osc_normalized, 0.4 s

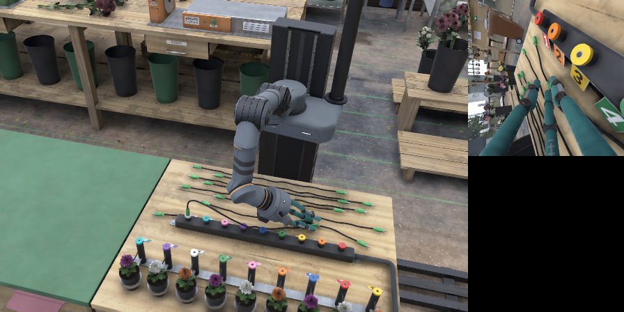R 451 215 832, -38 73 -57, 90 14 -42, 26. Base. Camera 1415 286 1861, -73 -27 -63, -36 93 2

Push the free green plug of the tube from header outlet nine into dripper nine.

[0.083, 0.040, 0.000, 0.000, 0.000, 0.000, 0.59, 0.000, 0.000, 0.000]
